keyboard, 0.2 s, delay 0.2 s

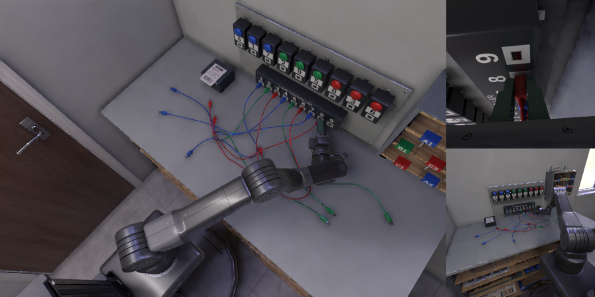R 271 1058 599, 9 0 100, 0 100 0, 13. Base. Camera 1145, -11 90 43, 99 12 0

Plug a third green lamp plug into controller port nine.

> s1 z17
